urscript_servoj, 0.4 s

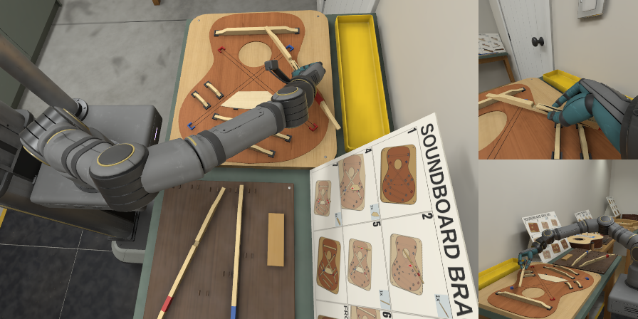R joints 34 67 69 81 -9 33 -9, 569 235 53, -31 66 -68, 89 46 4, 1, tips 12 29 105, 13 48 106, 5 37 60. Torso joints 498. Base. Camera 506 -247 641, -11 38 -92, 99 6 -10
servoj([0.6001, 1.1710, 1.2126, 1.4095, -0.1491, 0.5786, -0.1562])
rq_move(253)
set_thumb([0.012, 0.029, 0.105])
set_index([0.013, 0.048, 0.106])
set_middle([0.005, 0.037, 0.060])
set_torso([0.498])
set_base([0.000, 0.000, 0.0000])

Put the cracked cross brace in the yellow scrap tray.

servoj([0.3673, 1.1543, 1.0107, 1.1642, -0.1290, 0.3293, 0.0576])
rq_move(254)
set_thumb([0.013, 0.032, 0.105])
set_index([0.013, 0.046, 0.105])
set_base([0.000, 0.000, 0.0003])
